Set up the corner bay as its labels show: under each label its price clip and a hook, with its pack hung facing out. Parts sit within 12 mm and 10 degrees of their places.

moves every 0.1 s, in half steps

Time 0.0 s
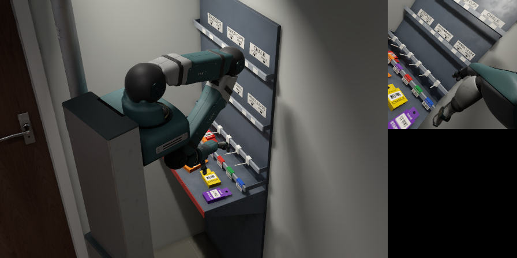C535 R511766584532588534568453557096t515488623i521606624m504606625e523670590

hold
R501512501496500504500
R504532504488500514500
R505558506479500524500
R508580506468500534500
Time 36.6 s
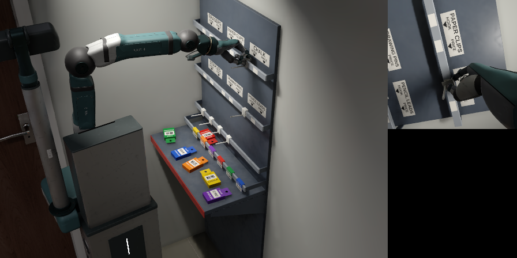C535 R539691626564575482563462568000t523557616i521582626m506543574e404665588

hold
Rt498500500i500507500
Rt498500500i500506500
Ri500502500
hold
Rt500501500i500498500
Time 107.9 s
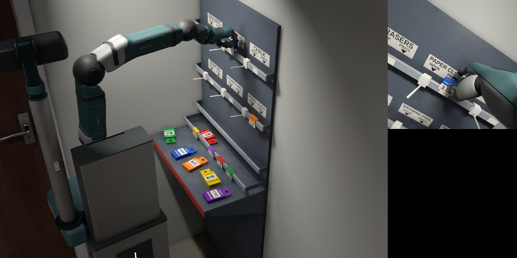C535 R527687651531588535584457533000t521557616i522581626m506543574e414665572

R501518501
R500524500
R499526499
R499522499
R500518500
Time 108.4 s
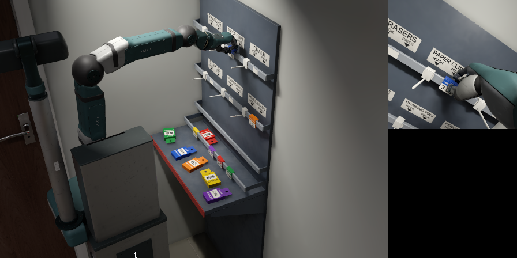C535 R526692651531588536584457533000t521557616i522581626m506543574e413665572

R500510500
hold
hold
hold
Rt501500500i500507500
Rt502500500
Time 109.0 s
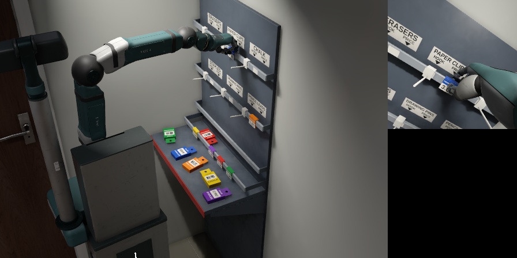C535 R526693651531588536584457533000t522558616i522585626m506543574e413665572

Ri499507500
Rt502500500i499506499
Ri500504500
Ri501501500
hold
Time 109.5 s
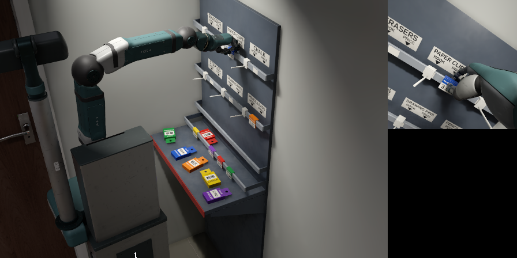C535 R526693651531588536584457533000t524557616i522592625m506543574e413665572

Rt499501500
Rt498501499i500499500
Rt500501499
hold
Rt500501500
Rt500501500
R497498500
R495496497
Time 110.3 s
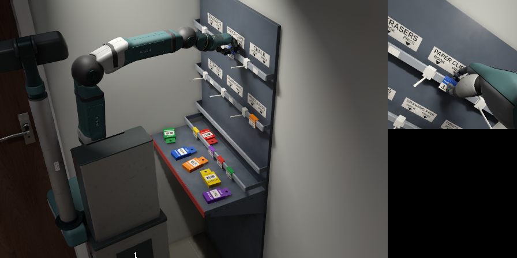C535 R526693651531588536584457533000t523557616i522591625m506543574e413665572

R495486497
R495478497
R485474492499500501500t499500500i499501500
R468480483496498501500
R451508472494498503500
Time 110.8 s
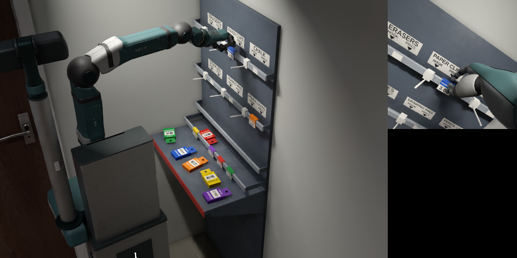C535 R521688648530589534584458534000t522558616i521591625m506543574e410665570

R442542466493498504500
R460576474
R485598486496500504500
R500610494496500504500
R503612495
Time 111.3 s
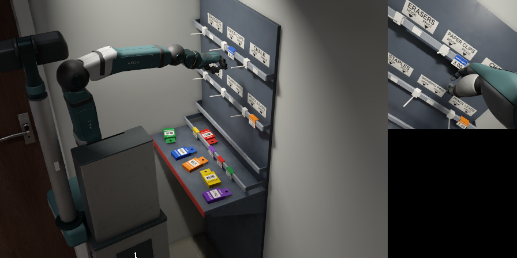C535 R514711643528591531585462536000t522558616i521592625m506543574e403666565

R500608492497500503500
R499608490497500503500
R502608493497500503500
R500610494
R499608493499500501500
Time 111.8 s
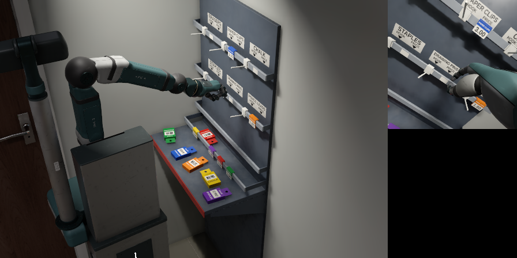C535 R514740641527592529586464537000t522558616i521592625m506543574e408665569

R500608492497500503500
R502608493497500503500
R502610493497500503500
R500608492
R500608492499500501500
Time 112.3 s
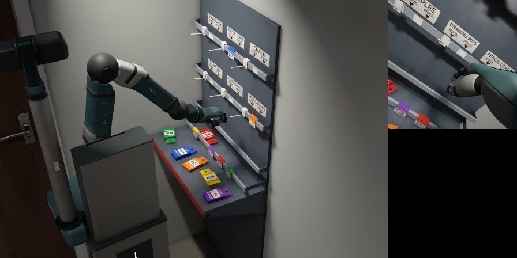C535 R514769639525593526587466537000t522558616i521592625m506543574e423666578

R500608492497500503500
R500608492
R500608494499500501500
R500606494499500501500
R500588494499500501500
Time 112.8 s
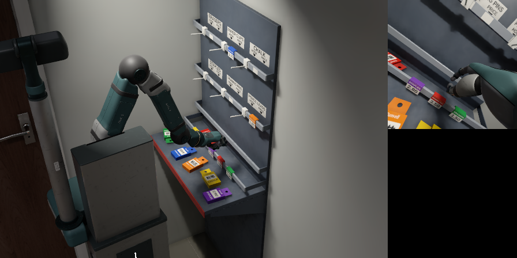C535 R514797637523594524587469538000t522558616i521592625m506543574e446675591

R500564494499500501500
R499534496
hold
hold
hold
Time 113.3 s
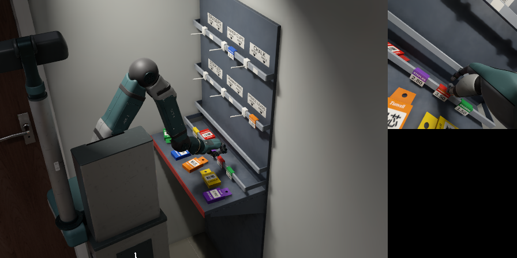C535 R514803636523594523587469538000t522558616i521592625m506543574e453680595

Rt499495502i500495500
hold
Ri500495500
Rt498495502
Rt498495501
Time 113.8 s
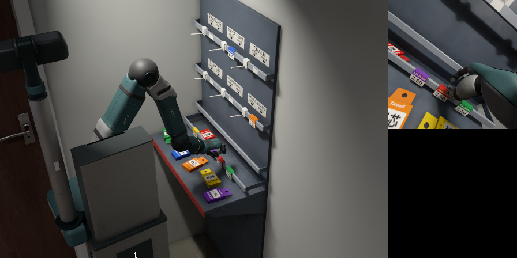C535 R514803636523594523587469538000t520552619i521586625m506543574e453680595

Rt498495502
Rt499495503
Rt499495503
Rt499496502
hold
Rt500498501
hold
R500504500
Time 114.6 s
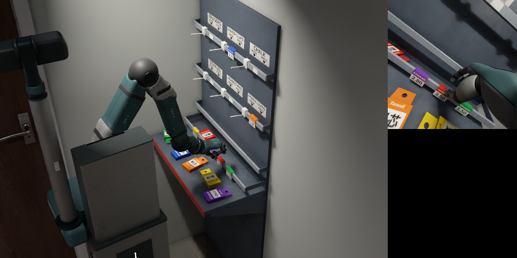C535 R514803636523594523587469538007t518543623i521586625m506543574e453680595

R504518502
R510532502
R508538500500500500500
R503534500
R500520500
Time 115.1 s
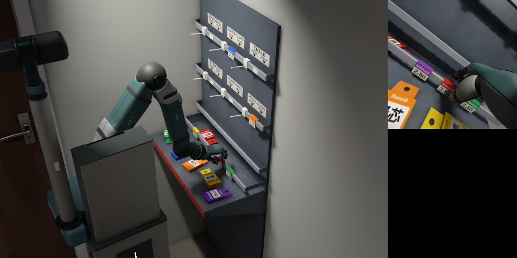C535 R516811637523594523587469537007t518543623i521586625m506543574e459685598

hold
hold
hold
Rt502513495i500493500
hold
Rt502510495i501494500
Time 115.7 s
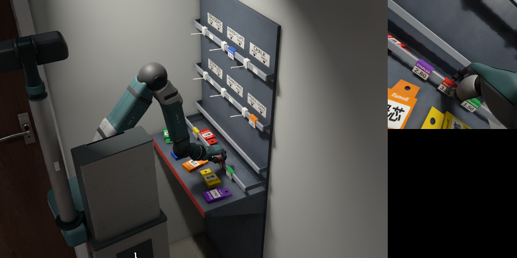C535 R516811637523594523587469537000t520553619i521580625m506543574e459686599

Rt501506497i500494500
Rt501506496i500494500
R500500500t501507495i500493499
Rt502509494
Rt502511493
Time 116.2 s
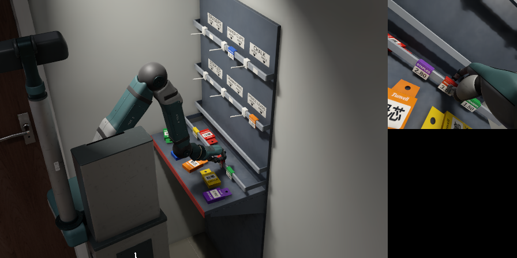C535 R515811637523594523587469537000t521555617i522579625m506543574e459686599

hold
Rt501509495
hold
hold
R501478501
R501456501
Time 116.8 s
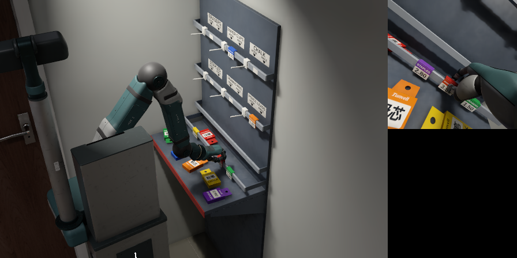C535 R515810637523594523587469537000t521556617i522580625m506543574e458685598

R501436504
R501426507501500499500
R502410511504500499500
R502398514506500497500
R503390516506500497500
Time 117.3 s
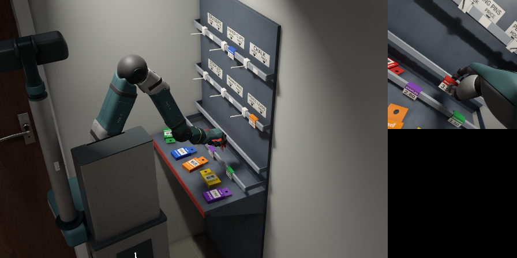C535 R516789639524593526587467537000t521557616i522581625m506543574e442673589

R502390517506500497500
R502390517506500497500
R502390517506500497500
R503390519506500497500
R503392519506498497500
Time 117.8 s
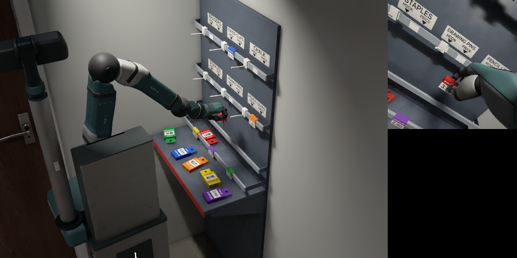C535 R517760643526591531586463535000t521557616i522581625m506543574e423666578

R506392519506500497500
R513398521506500497500
R523422520
R532450517
R523476511
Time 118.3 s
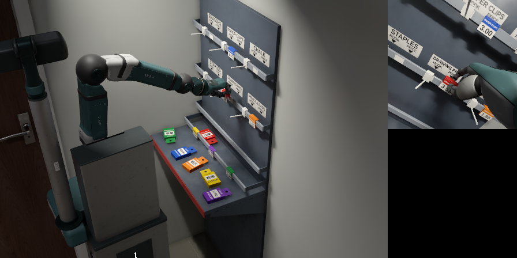C535 R521737648528590534586461534000t521557616i522581625m506543574e416665574

R510492505
R500498500501500499500
hold
R503500500
R510506505504502502500
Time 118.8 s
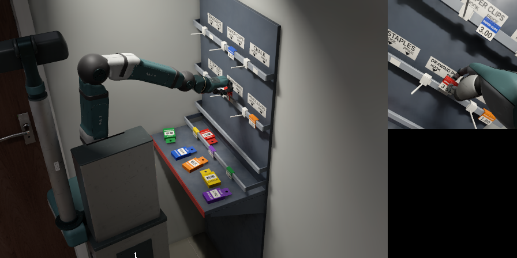C535 R523736649528590534585460534000t521557616i522581625m506543574e417665575

R515510508507506505500
R516512509
R515508508
R511504506
R508504503
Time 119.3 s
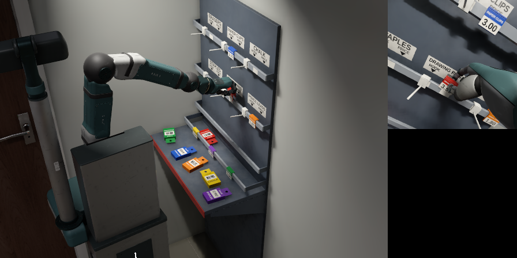C535 R526738651527589536587461530000t521557616i522581625m506543574e421666577

R503512500
R500522500
R500528500
R500528500
R500524500
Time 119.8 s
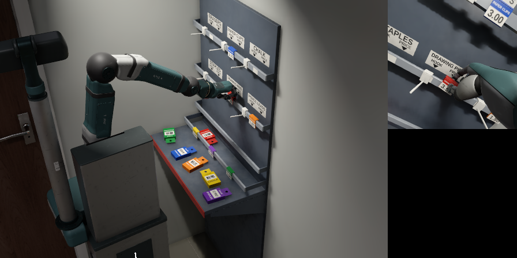C535 R526743651527589536587461530000t521558616i522581625m506543574e423666579

R500518500
hold
hold
R500502500
hold
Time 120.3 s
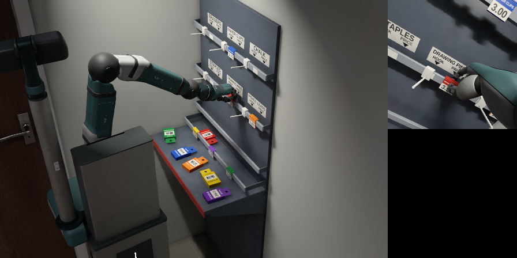C535 R526745651527589536587461530000t521558616i522581625m506543574e424666579

Rt501500500i500507500
Rt503500500
Ri499507500
Rt503500500i500507499
Rt502500500i500505500
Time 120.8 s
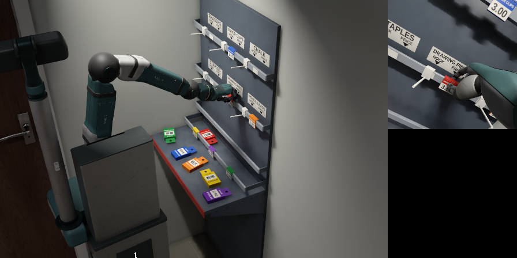C535 R526746651527589536587461530000t523557616i521590625m506543574e424666579

Rt501500500
Rt500501500
Rt498501499
Rt497501499
Rt499501499
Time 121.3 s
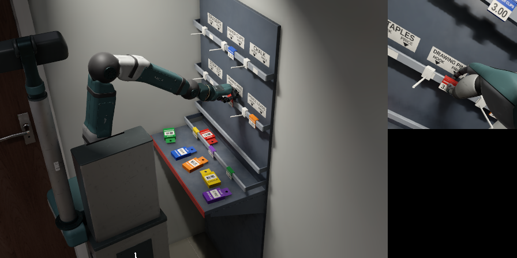C535 R526746651527589536587461530000t522557616i522593625m506543574e424666579

hold
hold
R496498498
R495496497
R495488497
R495478497
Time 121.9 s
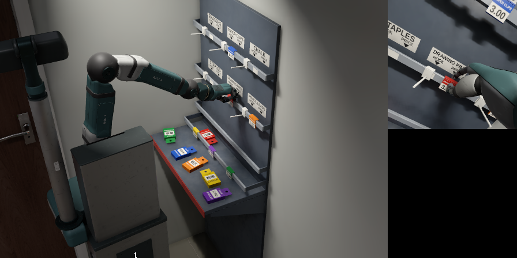C535 R525744651527589536587461530000t522558616i522593625m506543574e423666578

R486470491500502503500
R473472482500502506500
R452496470501504510500
R441528467501504513500
R451564485502502511500i499500500
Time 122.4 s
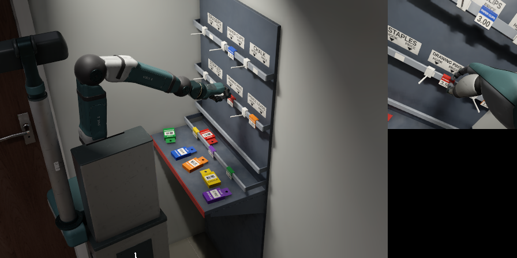C535 R516742645522591536590467528000t522558616i522593625m506543574e414665573

R473590506
R485606519503498503500
R486606523503496503500
R483602520503496503500
R485602519
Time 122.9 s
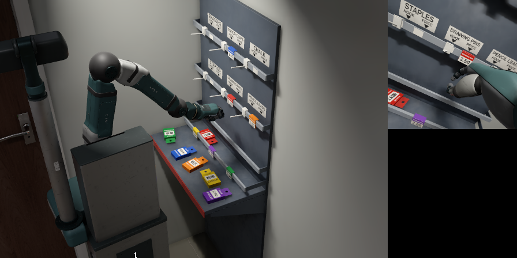C535 R510768648518590539591469529000t522558616i521593625m506543574e426667581

R486604520503498503500
R485604522504498502500
R483604520504496502500
R485598519
R488580516503498503500
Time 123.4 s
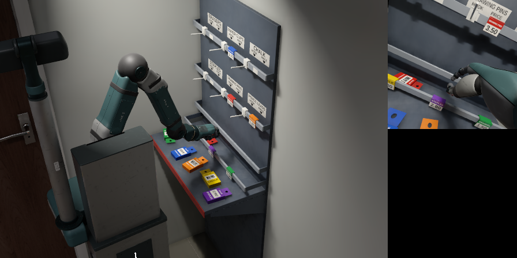C535 R507795654515590542590470531000t522558616i521593625m506543574e446677598

R491560511
R494532505
hold
hold
R500500500
